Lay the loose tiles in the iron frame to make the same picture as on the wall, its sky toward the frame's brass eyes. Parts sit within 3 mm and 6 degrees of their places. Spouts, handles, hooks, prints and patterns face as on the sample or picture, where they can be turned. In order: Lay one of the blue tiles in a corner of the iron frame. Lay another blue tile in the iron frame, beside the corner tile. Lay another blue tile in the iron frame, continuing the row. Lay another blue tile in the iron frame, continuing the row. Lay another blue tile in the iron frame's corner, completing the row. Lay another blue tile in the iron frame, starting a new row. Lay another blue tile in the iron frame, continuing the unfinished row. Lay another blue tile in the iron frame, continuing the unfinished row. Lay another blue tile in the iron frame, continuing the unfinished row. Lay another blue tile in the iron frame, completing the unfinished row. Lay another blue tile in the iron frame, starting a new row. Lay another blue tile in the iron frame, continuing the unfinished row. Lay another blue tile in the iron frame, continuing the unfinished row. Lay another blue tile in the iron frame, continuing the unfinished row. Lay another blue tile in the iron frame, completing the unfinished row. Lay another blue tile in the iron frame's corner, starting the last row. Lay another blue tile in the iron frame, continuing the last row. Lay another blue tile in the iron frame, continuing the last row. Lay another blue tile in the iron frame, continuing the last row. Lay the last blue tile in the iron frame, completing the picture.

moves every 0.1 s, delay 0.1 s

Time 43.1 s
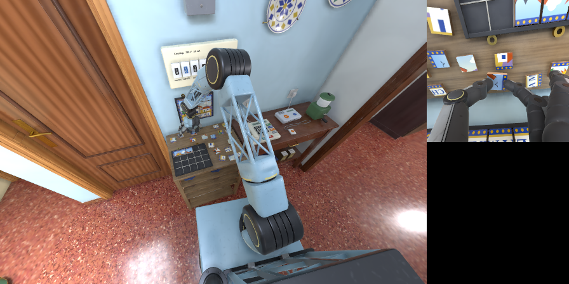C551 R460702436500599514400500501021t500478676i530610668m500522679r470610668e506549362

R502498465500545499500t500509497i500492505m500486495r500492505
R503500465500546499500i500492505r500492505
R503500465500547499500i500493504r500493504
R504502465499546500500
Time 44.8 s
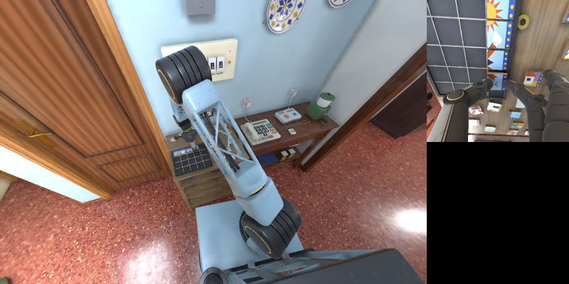C551 R463707408514599504469501595021t500478676i530603672m500522679r470603672e479545342

hold
hold
R501505500i500502499r500502499
R502509500501501501500
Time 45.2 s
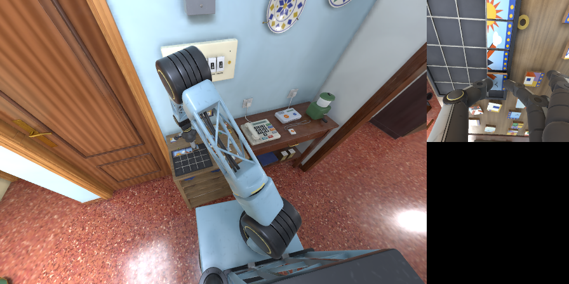C551 R463708408514599504469500595021t500478676i530606670m500522679r470606670e479546343

R501511500
R500508500
R500505500t500503499i500505497m500495498r500505497
R500503500t500499499i500512492m500499499r500512492
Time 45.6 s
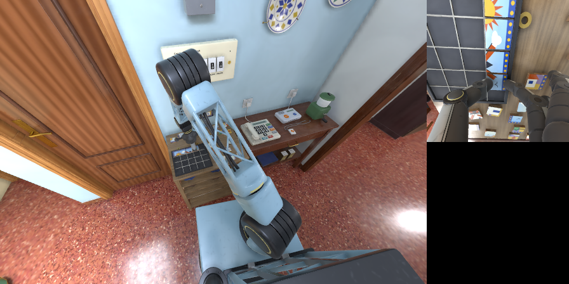C551 R463712408513599505470500595021t500478676i530608669m500522679r470608669e478548344

Rt500496500i500515489m500502500r500515489
R500500500t500496500i500513490m500502500r500513490
R500496500t500495500m500503500
R502490501
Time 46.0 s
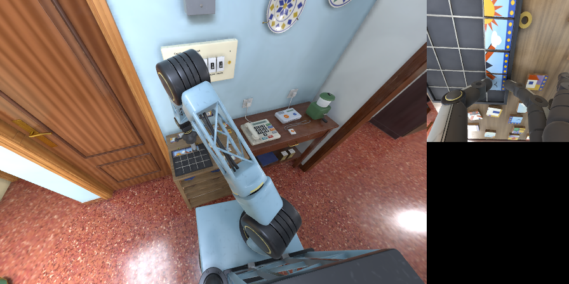C551 R463711408513599505470500595026t500475676i530624658m500524678r470624658e478547344

R506484505t500498500m500501500
R512481511499500501500
R523483520499501502500t500501500
R533486528499501504500
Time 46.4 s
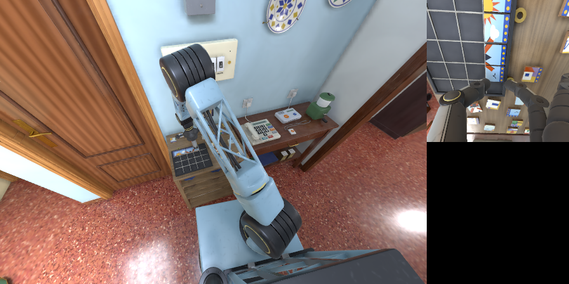C551 R468705412512599504470500595029t500473676i530625657m500525678r470625657e484543345

R543490536498502505500
R548493542498502505500
R550499544498502505500
R548504541499501505500
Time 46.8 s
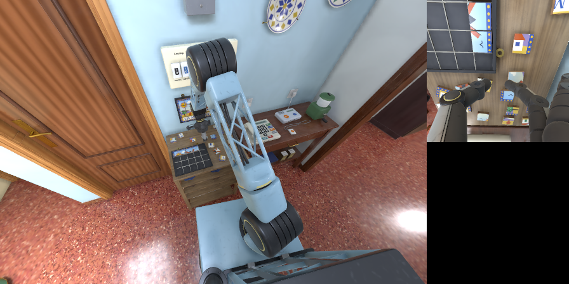C551 R486702428506600501472500596028t500474676i530625657m500525678r470625657e501544355

R540508534499502505500
R530511525
R517511515500501502500
R509510508
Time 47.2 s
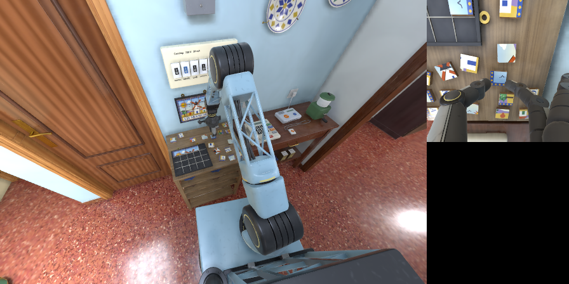C551 R498706438501600500474500596028t500474676i530625657m500525678r470625657e512549364

R505507504500500501500
R502504501
hold
hold
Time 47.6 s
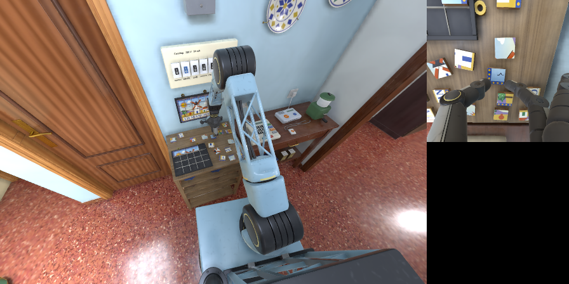C551 R500708439500600500474500596028t500474676i530625657m500525678r470625657e514551366

hold
hold
R500510499500501500500
R500518498500503500500
R500520498
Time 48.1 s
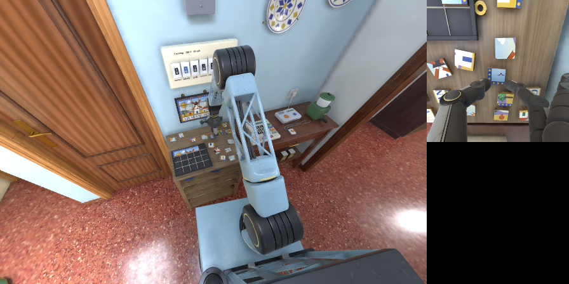C551 R500710439500600500475500597028t500474676i530625657m500525678r470625657e513553367

R500511499t500501500m500498500
R500504500501500500500t500504500m500494500
R500503500t500504500m500499500
Rt500504500
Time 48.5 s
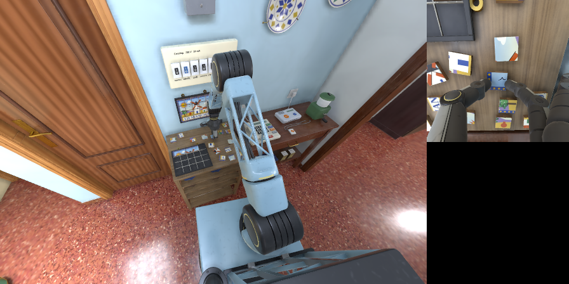C551 R499714439500600500476500597026t500474676i530625657m500524679r470625657e513554368

Rt500505500
Rt500505500
Rt500505500
Rt500506500
Rt500503499
Rt500504499i500499501m500493498r500499501
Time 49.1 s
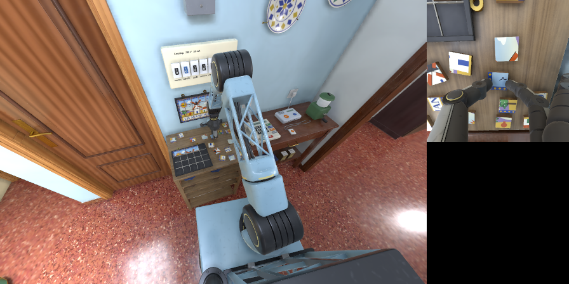C551 R500714439500600500476500597026t500477676i530625657m500526679r470625657e513554368

Rt500507497i500496504m500487496r500496504
Rt500509497i500491507m500485495r500491507
Ri500491507r500491507
R500503499i500492506r500492506
R500502499i500492506r500492506
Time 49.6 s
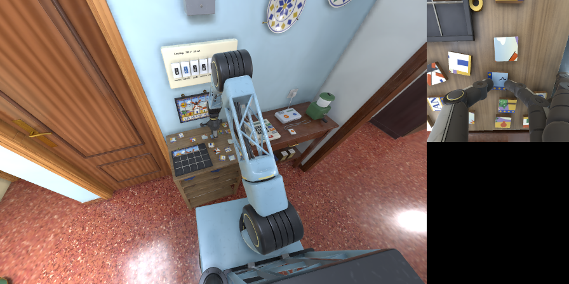C551 R500714439500600500476500597022t500479675i530616664m500524678r470616664e513554368

Ri500492505r500492505
R500500500i500492505r500492505
R500497500i500492505r500492505
R500492499500499500500i500492505r500492505
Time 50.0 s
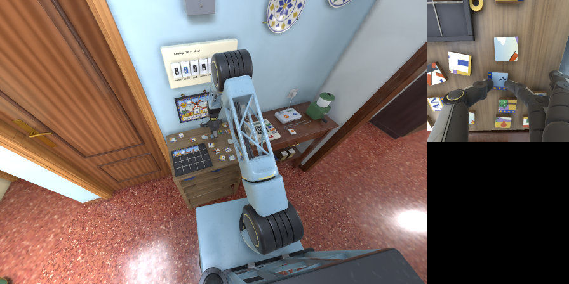C551 R500714439500600500476500597022t500479676i530607670m500523678r470607670e513554368

R498483497500495500500i500492505r500492505
R495476494500490500500
R490476490500482500500
R486480485500474500500
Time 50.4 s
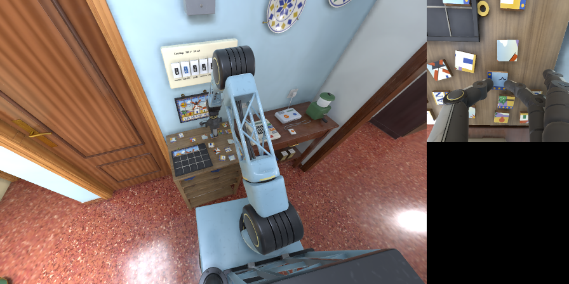C551 R498707437500600500467500594022t500478676i530599675m500523678r470599675e514548364

R483487480500466500500
R480491477500460500500
R479496475499458500500
R478498476499458500500
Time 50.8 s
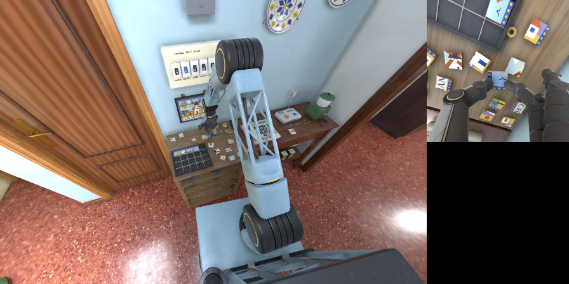C551 R490702428500600500422500562022t500478676i530598675m500523678r470598675e517543360

R480500476500458500500
R480501475500458500500
R479502476500459500500
R481504477499461500500
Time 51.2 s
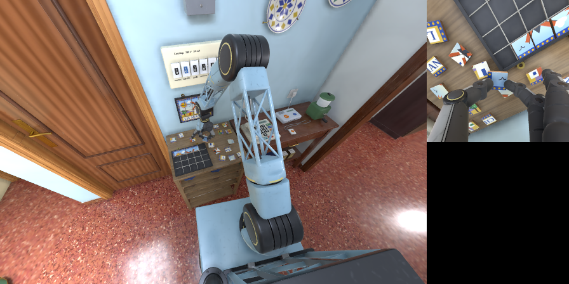C551 R483702419500600500401500515022t500478676i530598675m500523678r470598675e520541359

R484507482500468500500
R489509486500476500500
R492510491500485500500
R496510495499492501500
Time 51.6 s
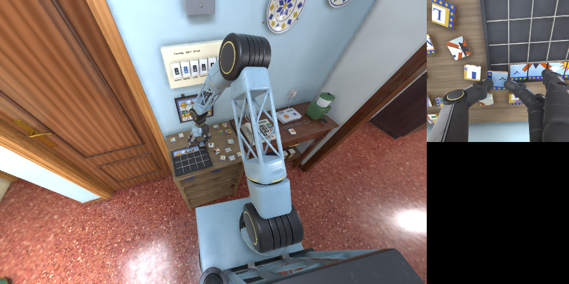C551 R477705413500600501404501473022t500478676i530598675m500523678r470598675e520542360

R498507498
hold
R501500500
R501500500
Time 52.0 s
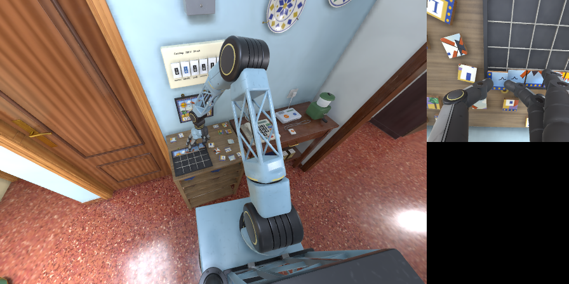C551 R476707412500600500405499469022t500478676i530598675m500523678r470598676e520543362

hold
R500500500
hold
hold
R500500500501499499500
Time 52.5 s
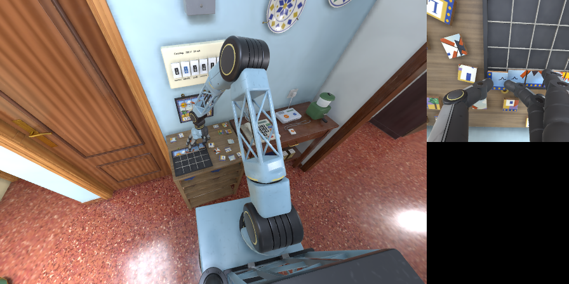C551 R476707412499600500405499470022t500478676i530598675m500523678r470598676e520544362

hold
R500500499500500500500
hold
hold
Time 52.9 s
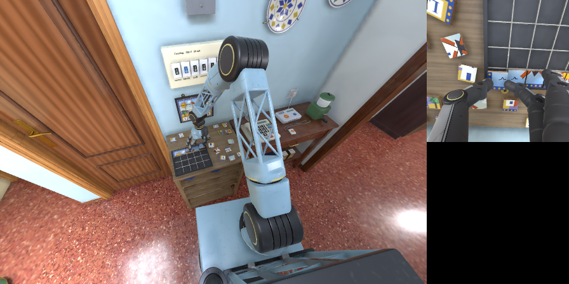C551 R476707412500600500405500469022t500478676i530598675m500523678r470598676e520543361

R499504499
R499509499500499500500
R500511500
R500509500i500501499r500501499
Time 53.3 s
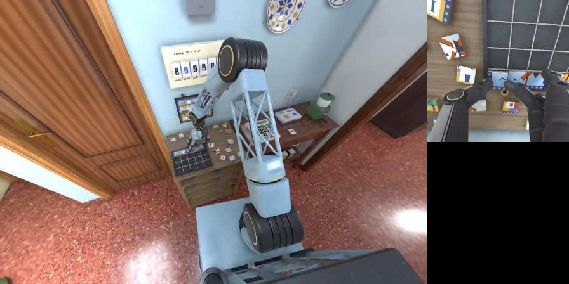C551 R476710411500600500405500468022t500478676i530598675m500523678r470598676e519545363

R500505500t500504498i500507495m500491497r500507495
R501503500t500499499i500518488m500497499r500518488
Rt500496500i500519488m500501500r500519488
R500500500t500495500i500519487r500519487
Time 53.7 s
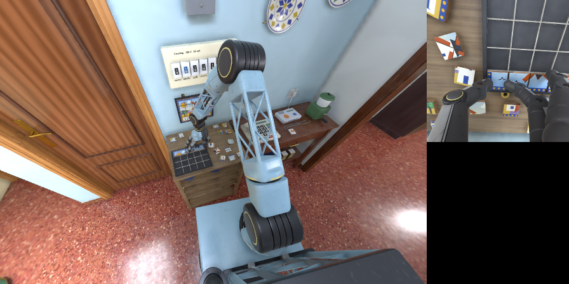C551 R476712412500600500405500468022t500477675i530612667m500523678r470612667e519546364

R500495500i500512491m500502501r500512491
R499490501i500507494r500507494
R494484502m500501500
R485481504
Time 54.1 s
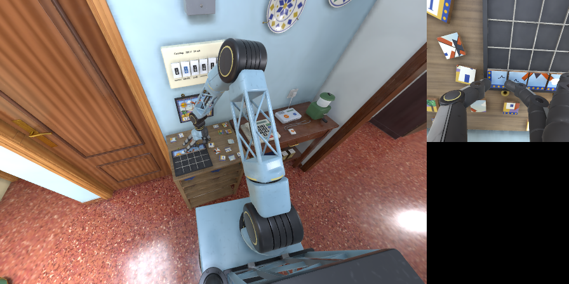C551 R475708412500600500405500469028t500473676i530624658m500525678r470624658e519544362

R472482509t500501500
R460486513i500502498r500502498
R448491516500499500500
R441494518
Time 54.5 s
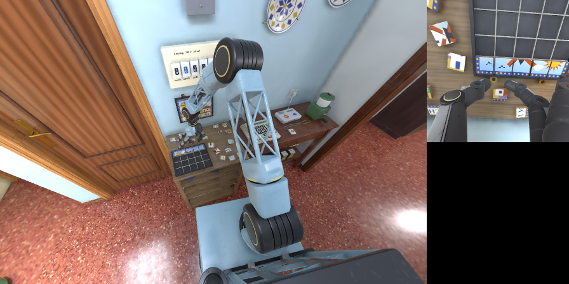C551 R460702417500600500405500468027t500474676i530623659m500524678r470623659e513546362

R437497520500499500500
R437500520
R439503519
R442504518501499500500
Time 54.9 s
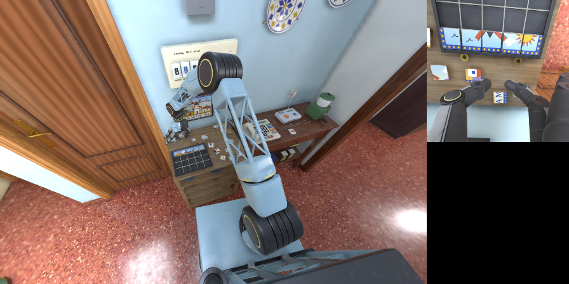C551 R436702425500600499406500467027t500474676i530623659m500524678r470623659e500557365

R452507515
R464510512
R479512508
R489511504
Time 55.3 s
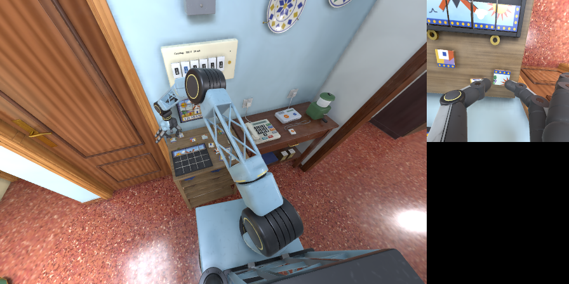C551 R420705430501600500406501466027t500474676i530623659m500525678r470623659e490569368

R496508501
R498503500
R500501500
hold
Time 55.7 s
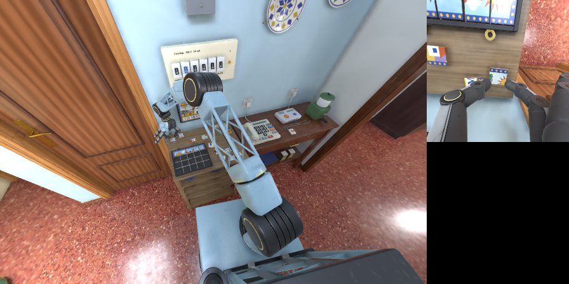C551 R419708430500600500406500466027t500474676i530623659m500525678r470623659e488570368

hold
hold
R500503500501502501500
R499507499502505501500
R499512498503505501500
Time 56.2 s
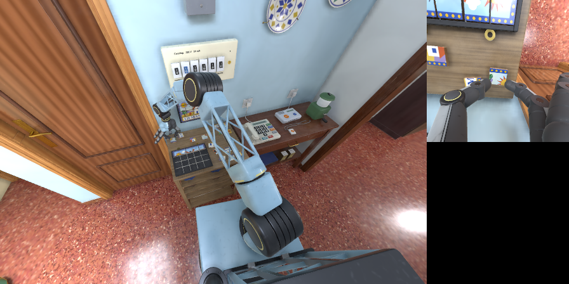C551 R419709430500600501405500468027t500474676i530623659m500525678r470623659e488570368

R499514498502503501500
R501513499
R501509501t500501500i500502498m500499500r500502498
R501505500t500504500m500496500
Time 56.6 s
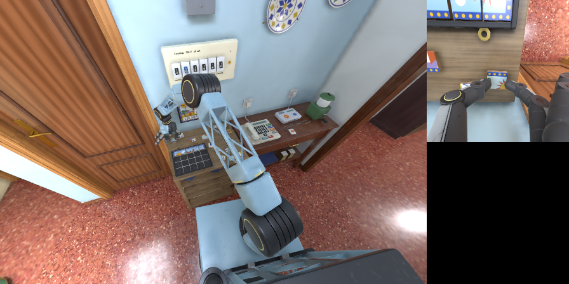C551 R418714430499600503404500472027t500474676i530623659m500525678r470623659e487572368

hold
Rt500504500m500495500
R500503500t500505500
Rt500505500m500494500
Rt500506500
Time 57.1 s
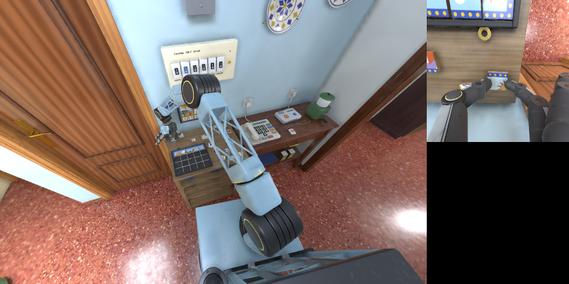C551 R418714430499600503404500472025t500476676i530622659m500524679r470622659e486572368

Rm500493499
Rt500502500m500495499
Rt500504498i500502498m500492497r500502498
Rt500506498i500499501m500488496r500499501
Rt500509497i500494505m500485495r500494505
Ri500491507r500491507
R501503500i500491507r500491507
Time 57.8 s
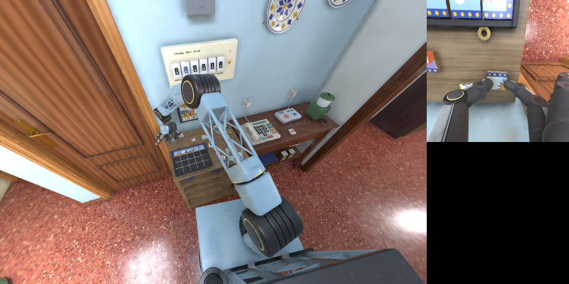C551 R418714430499600503404500472021t500478676i530619662m500522679r470619662e486572368

Ri500493505r500493505
R501502500i500493505r500493504
R501500500
R501497500i500496503r500494503
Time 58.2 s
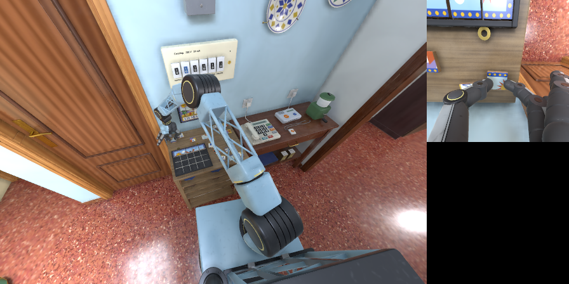C551 R418714430499600503404500472021t500478676i530609669m500522679r470608670e487572368

R501492499500501500500i500499501r500492504
R502483494500505500500r500492505
R504476488500511500500r500492504
R506475478500521500500
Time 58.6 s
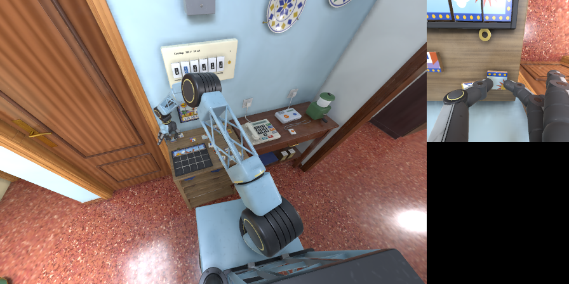C551 R419709428499600503403500476021t500478676i530607671m500522679r470600674e487566365

R509480469500531500500
R512487459500539499500r500497501
R516492454499545499500e483466462
R517496451499547500500
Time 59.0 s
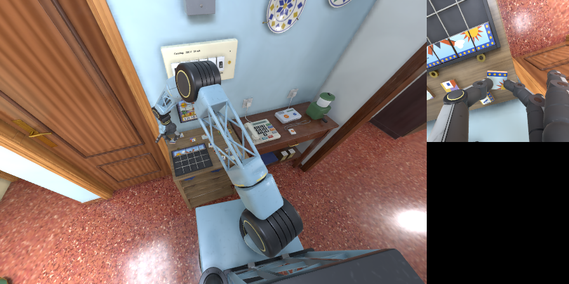C551 R423702415500600504402500521021t500478676i530607671m500522679r470595676e483552352

R517498451499548500500
R517501451499547499500
R515504454499545499500
R512507462500537499500
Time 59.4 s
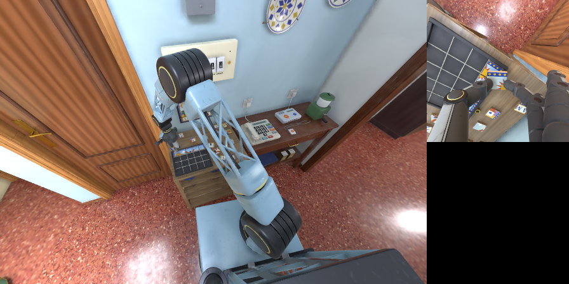C551 R430702396502600503436499577021t500478676i530607671m500522679r470594676e477543338

R510509472500528499500
R507511483499517500500
R504511491499509500500
R502507496
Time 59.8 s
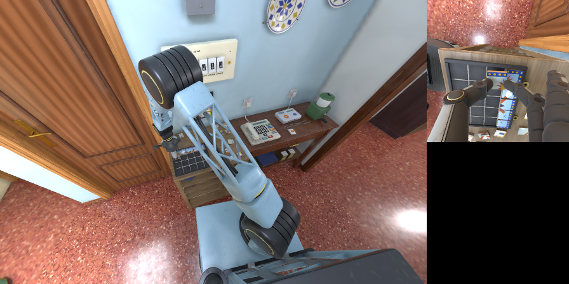C551 R433706386503600502467499594021t500478676i530607671m500522679r470594676e473542333

hold
R499500499500500500500
R500500500
hold
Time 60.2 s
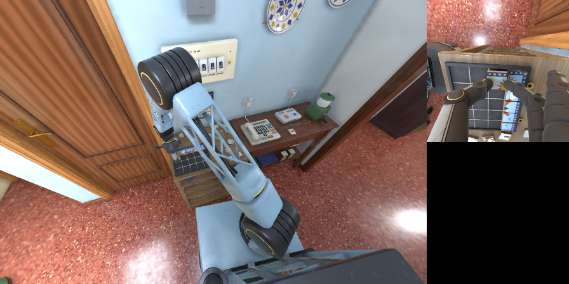C551 R433707385503600501468500595021t500478676i530607671m500522679r470594676e472543333

hold
hold
R500505502500501500500
R501509503500502500500
R501511503
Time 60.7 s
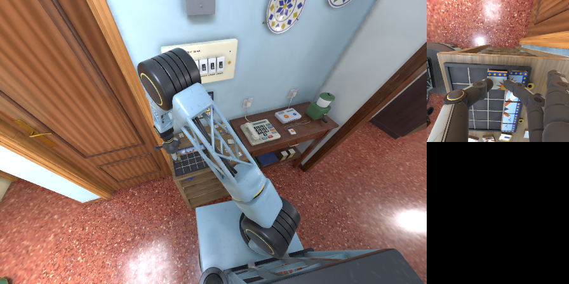C551 R433709385503600501470500595021t500478676i530607671m500522679r470594676e471544334

R500508501t500509497m500486495r500501500
R499505500t500506498i500505497m500490496r500508496
R499503500t500500499i500512491m500497498r500520489
R500501500t500496499i500510492m500502499r500522487
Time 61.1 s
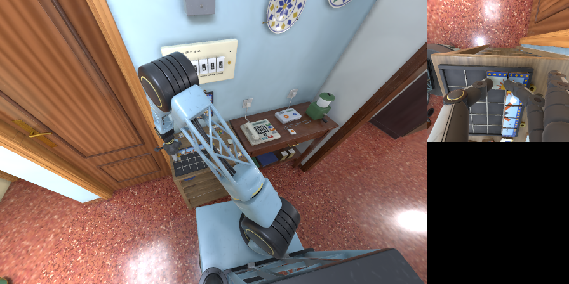C551 R433712386503600501470500595021t500477676i530611668m500522678r470602673e471546335

Rr500520487
R501495500t500496500i500505496m500503500r500514489
R501490500i500506495
R506484503t500499500
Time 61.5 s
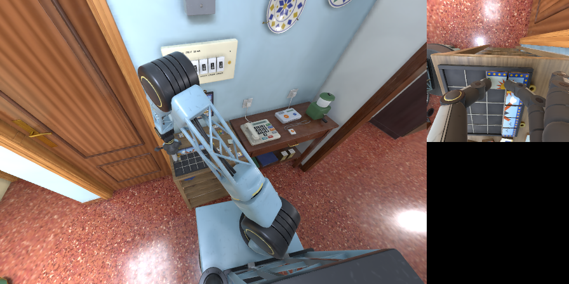C551 R433710386503600501470500595027t500474676i530616665m500524678r470622659e471545334

R514482505i500505496r500503497
R527483512500501500500i500505496
R538486516500502500500i500505496r500503497
R548490521i500505496
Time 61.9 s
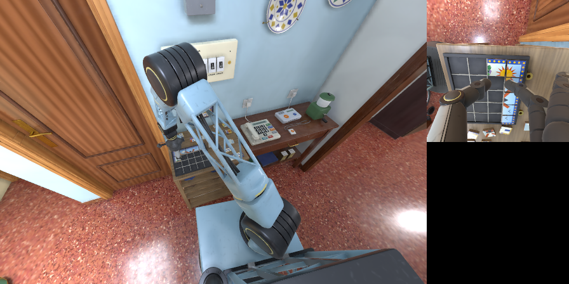C551 R443704390503600501471499596028t500474676i530620661m500524678r470622659e478539335

R555494523499502501500i500505496r500504496
R559497525499502501500
R560499525499503501500
R559500524
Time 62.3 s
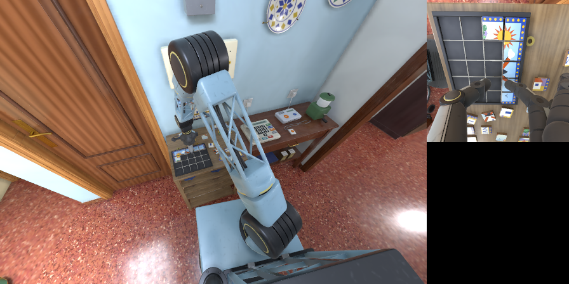C551 R465702399502600500474500596028t500474676i530624657m500525678r470622659e493536342

R558500524500502500500
R558500525500502500500
R558500525500503500500
R559500525500503500500
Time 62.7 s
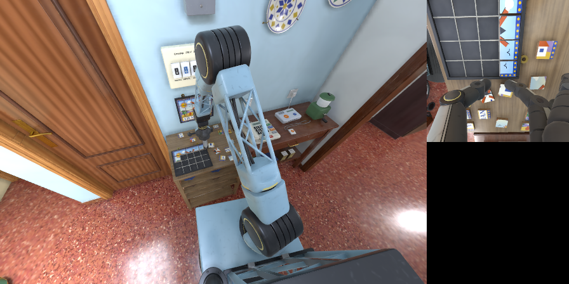C551 R489702409501600500477500597028t500474676i530625657m500525678r470622659e507535349

R559499525
R558499525500502500500
R558500525500502501500
R557503524500502501500
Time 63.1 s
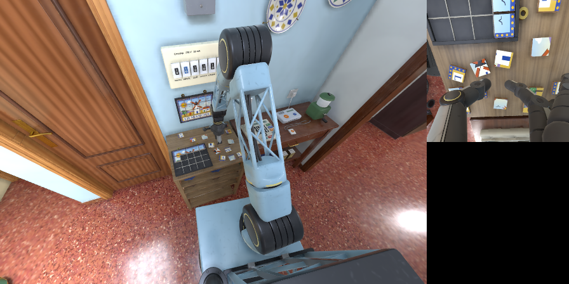C551 R512702418500600500479500598028t500474676i530625657m500525678r470622659e522536355

R555505523500502500500
R545508519500502500500
R534510514
R521512508501501500500
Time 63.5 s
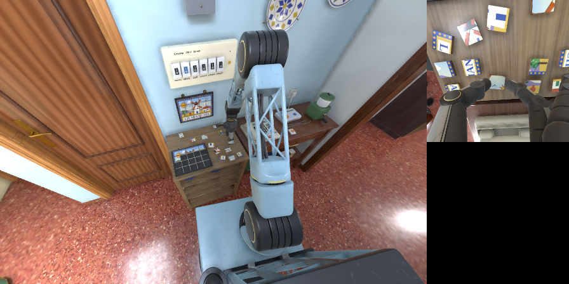C551 R531705426500600499482501598028t500474676i530625657m500525678r470622659e534540361

R511511505
R503507502
hold
R501501500
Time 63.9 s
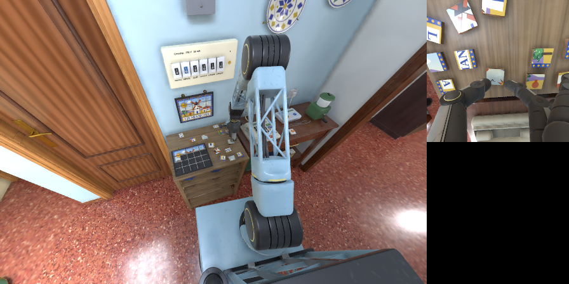C551 R534708427500600500482500598028t500474676i530625657m500525678r470622659e535542363

R500500500
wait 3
R500510498
R500518496500501500500
R500519497
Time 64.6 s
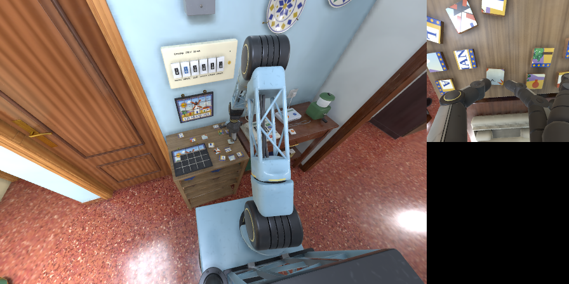C551 R534710427500600500482500598028t500474676i530625657m500525678r470622659e535545365

R500511499t500501500m500498500r500503497
R500505499t500504500m500495500
R500503500
Rt500504501m500500499r500503497
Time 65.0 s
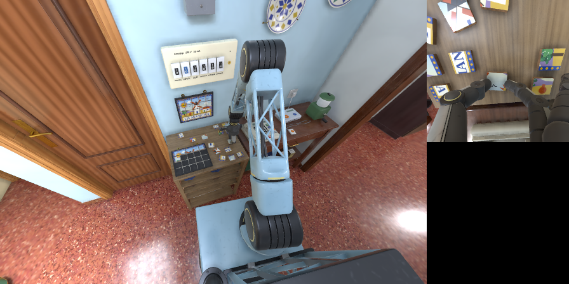C551 R534714426500600500483500599026t500475676i530625657m500524679r470621660e535546366

Rt500504500m500500499
Rt500505500
R500503500t500505500
R500503500500500500500m500501500
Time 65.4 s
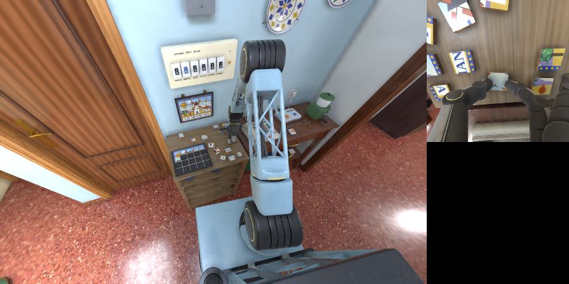C551 R534714427500600500483500599024t500478676i530625657m500526678r470621661e535546366

Rt500501500m500497500
Rt500503498i500496503m500492498r500502498
Rt500505498i500493506m500487497r500497502
Rt500506497i500493506m500487496r500494505
Ri500492506r500493505
